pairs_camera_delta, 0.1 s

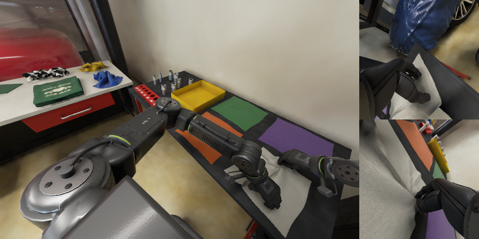R 446 195 511, 21 58 78, -56 -59 58, 0, tips 11 46 99, 18 51 107, 2 43 104, -10 40 102, -24 42 92. L 286 275 431, 22 60 76, -58 -55 60, 45, tips 12 -9 105, 17 -67 105, 3 -66 105, -11 -66 103, -23 -67 92. Base. Head 36 44. Camera 510, 0 -72 -69

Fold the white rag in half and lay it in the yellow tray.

R: position x=+0 y=+3 z=+2 rotation rx=-0.3 ry=+0.0 rz=+0.0 thumb thumb_x=+6 thumb_y=+20 thumb_z=-14 index index_x=-2 index_y=-23 index_z=-10 middle middle_x=+1 middle_y=-7 middle_z=-4 ring ring_x=+0 ring_y=+0 ring_z=+0 little little_x=+0 little_y=+0 little_z=+0 | L: position x=+0 y=+1 z=+2 rotation rx=+0.0 ry=+0.0 rz=+0.2 grip=-38 thumb thumb_x=+2 thumb_y=-27 thumb_z=-6 index index_x=+0 index_y=+14 index_z=-2 middle middle_x=+0 middle_y=+8 middle_z=-2 ring ring_x=+0 ring_y=+5 ring_z=+0 little little_x=+0 little_y=+4 little_z=-1 | base forward=+0 left=+0 turn_left=+0.0
